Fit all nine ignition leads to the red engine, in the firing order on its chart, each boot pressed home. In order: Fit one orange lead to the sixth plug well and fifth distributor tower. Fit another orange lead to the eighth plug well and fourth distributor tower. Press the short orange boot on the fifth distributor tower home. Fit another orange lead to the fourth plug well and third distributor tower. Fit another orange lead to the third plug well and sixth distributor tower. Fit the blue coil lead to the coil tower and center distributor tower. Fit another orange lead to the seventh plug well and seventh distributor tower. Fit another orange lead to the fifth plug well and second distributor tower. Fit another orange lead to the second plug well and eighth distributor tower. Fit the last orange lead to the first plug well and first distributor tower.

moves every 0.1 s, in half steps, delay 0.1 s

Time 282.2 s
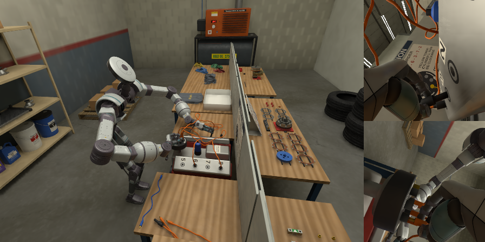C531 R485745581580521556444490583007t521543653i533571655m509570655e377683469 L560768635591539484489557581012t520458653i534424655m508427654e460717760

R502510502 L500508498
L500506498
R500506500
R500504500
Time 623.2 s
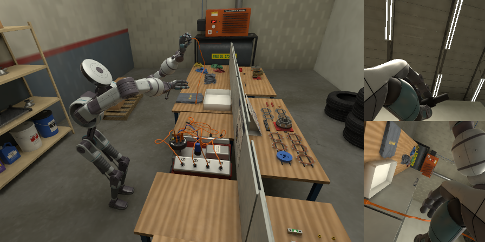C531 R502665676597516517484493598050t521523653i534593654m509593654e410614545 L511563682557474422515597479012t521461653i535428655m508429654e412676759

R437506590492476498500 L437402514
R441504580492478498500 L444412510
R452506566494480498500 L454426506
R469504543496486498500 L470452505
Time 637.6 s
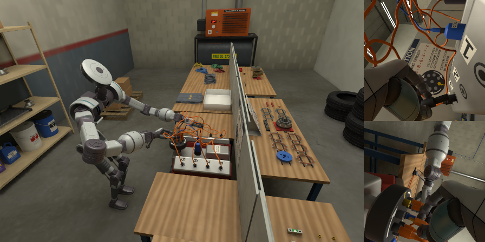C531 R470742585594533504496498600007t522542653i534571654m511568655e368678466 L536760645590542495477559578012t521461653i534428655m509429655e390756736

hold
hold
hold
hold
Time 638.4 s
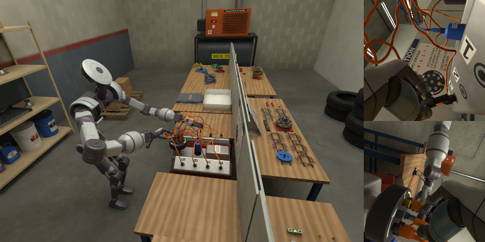C531 R470741585594533505496498600007t522542653i534571654m511568655e367680466 L536760645590542495477559578012t521461653i534428655m509429655e390756735

R498508498504502494500 L491536476
R500504498504502494500 L496522486
R498506500502500492500 L498518492
R498504500502500492500 L500508496
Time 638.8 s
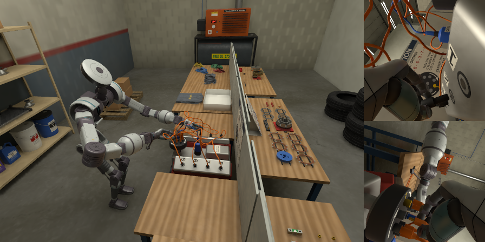C531 R470743585596529504497496600007t522542653i534571654m511568655e365685465 L534767641590544494477559577012t521461653i534428655m509429655e389760732

R498508500504500494500 L502504496
R500506500504500492500 L506500496
R500506500504500492500 L508500496
R500506500502500492500 L508502496
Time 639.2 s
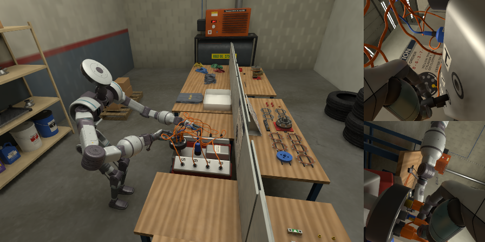C531 R470743585597524505496494600007t522542653i534571654m511568655e363690465 L535768640590544494477559577012t521461653i534428655m509429655e389760731

R498506500502500494500 L504504496
R498506500502500494500 L498508498
R500506500502500496500 L496510496
R500508502502500498500 L498510496
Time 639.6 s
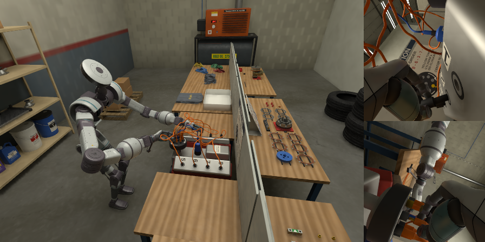C531 R470744585598520505496493600007t522542653i534571654m511568655e362695464 L536768639590544494477559577012t520461653i534428655m509429655e390760730

R502510502
R502510502
R502508500
hold
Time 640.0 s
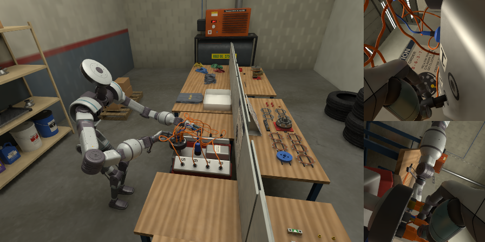C531 R470746586598519505496492600007t521542653i534570654m511568655e361698465 L535769639590544494477559577012t520461653i534428655m509429655e389761729

hold
hold
hold
hold
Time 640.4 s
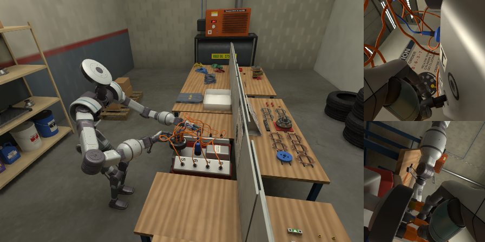C531 R470746586598519505496492600007t521542653i534570654m511568655e361698465 L535769639590544494477559577012t520461653i534428655m509429655e389761729

hold
R502506498504500500500t503529489i497487495m496484492 L498504498500500502500t504469489i497516494m499514493
R500508496508500500500t503526491i497488496m496485493 L496504498500500504500t504472491i497515495m499513494
R498510496510500500500t503525491i497489496m497486493 L494504498500502506500t504473491i497514495
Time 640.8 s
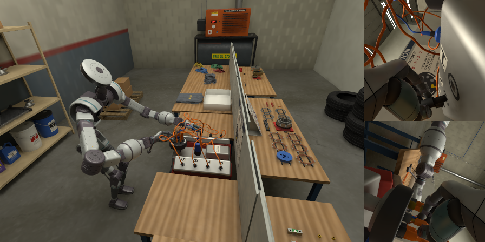C531 R470746585598518506496489599007t520542653i534570654m509569655e360700465 L535769639589545494476559577012t520461653i535428655m508429655e390761730

R498508496510500500500t504523492m499486494 L494504498t503474492m500512495
R498508496i498490496m499487494 L494504498500502506500t503475492i497513495
Rt504522493 L492502498500502506500m500511495
L492504500498504506500
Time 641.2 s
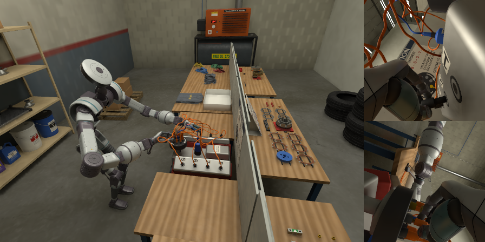C531 R469747585598518507496485599007t520542653i533571654m509569656e358703464 L534768639588547493475558577013t521462654i534428655m509430655e391758733

Rt503521493 L492502498t503476493
L494504498500504506500
L494504498i498512496
Ri499490497 L498504500500502506500m499510496
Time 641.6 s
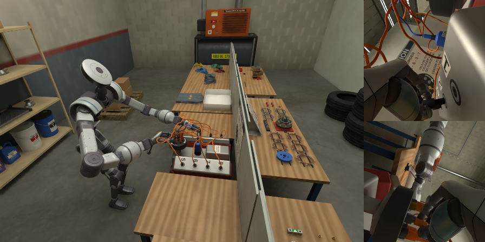C531 R469747585598518507496485599007t520542653i533570654m508568655e358703465 L532769639586549491475558578012t521462654i534429655m509430654e392755735

L498508496498502506500
L500510496498504506500
L498514494500504506500
L498512496500502506500
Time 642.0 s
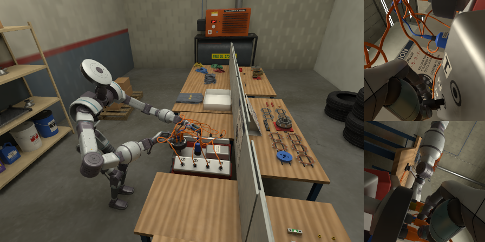C531 R469747585598518507496485599007t520542653i534570655m508568655e358703465 L532769638585552488475558577012t520462654i535430655m509430654e393753737

L500512496
hold
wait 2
Rt504526491i497488495m499486493 L498516494t504471490i497513495m499513494
Rt506540482i496481491m498478488 L498520490t506457481i495521491m498520490
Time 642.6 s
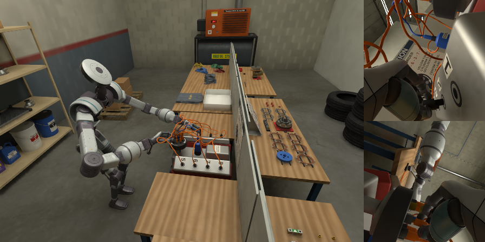C531 R469747585598518507496485599007t520542653i534570655m508568655e358703465 L532769638584552488474558577012t520462654i535430655m509430654e393752737

R502506498t508550474i495476488m498474484 L498524488t508447474i494526488m498525487
R502510498e502500502 L500518492t508447473
R502512496i496476489e502500502 L502520490
R504514496e500504502 L502522490i496526487m500525486
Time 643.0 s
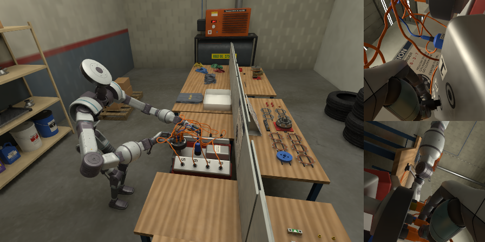C531 R469748585598518507496485599006t518543653i529570654m508568655e358703465 L531771637584553488474558577010t518460654i532430655m507430654e393754736

R504516496t510549474e498508502 L502526488t510447473i497527487
R504518496e498508502 L502530486
R504520496e498508500 L502534486
R506524494e498508500 L505536484
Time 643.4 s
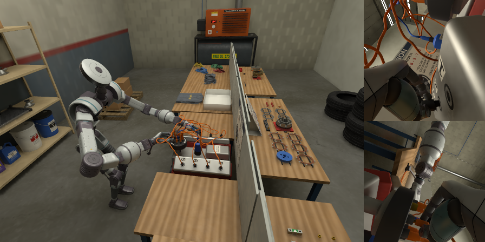C531 R469748585598517507496485599006t517543653i526571654m508568655e358704465 L531771637585552488475559577009t518460653i533431654m508430654e392755734

R506526494 L506530486
R504526494
R504526494
R504526494
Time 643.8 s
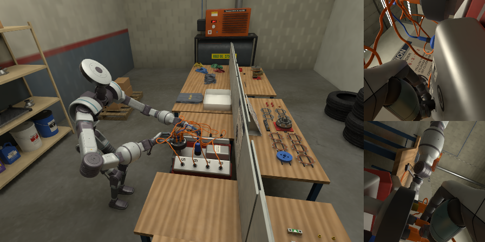C531 R469748585598517507496485599006t517544652i525571654m507568655e357705465 L531774635584552488475558577009t518460654i533431654m508430654e392756733

hold
hold
R504526490508500504500 L506514496
R504526486512500502500 L506510496
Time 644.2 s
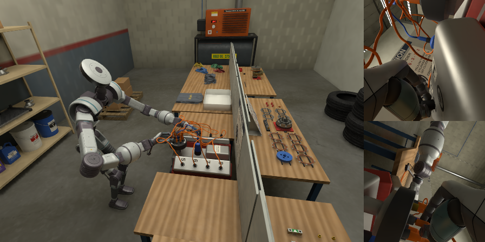C531 R469749585598517507496483598006t516544652i525571654m507569655e357706465 L531774635584552488475558577009t518460654i533431654m508430654e392756734

R498528488508502494500 L506508496
R494530492500502488500 L504508496
R494528498488502492500 L504512496
R496526502480502499500 L504516492
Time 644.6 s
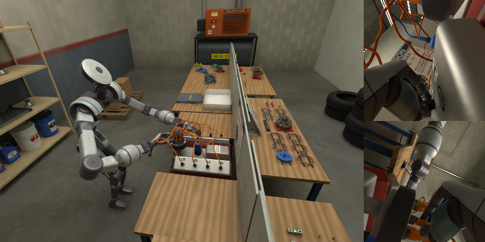C531 R469749585599510507495481598006t516545652i525572654m507570656e355710465 L531774635584553488474558577009t519460654i533431654m508430654e392755734

R500524504480502509500 L504520490
R506520502485500520500 L502522490
R510520498495500524500
R514520494507500524500 L504522490
